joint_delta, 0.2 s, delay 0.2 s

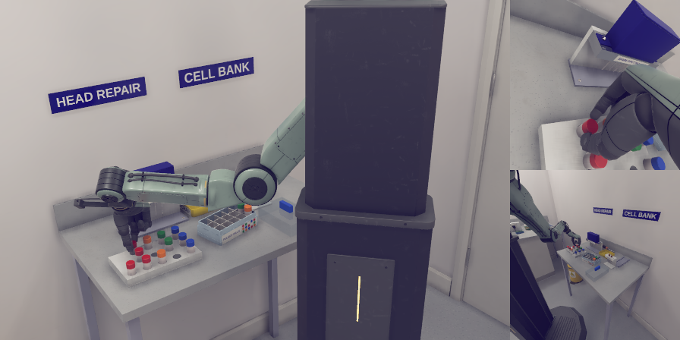R joints -101 34 61 -37 -96 89, 81 629 62, 0 0 -100, 99 15 0, 13, tips 20 33 149, 21 78 150, 8 53 89, -14 49 80. Torso joints 697. Base. Camera -1081 -27 821, 89 23 -40, 23 -97 -4

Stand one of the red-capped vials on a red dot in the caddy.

R500500497500503502494t500505499i500492498m500500500r500500499 B500500500
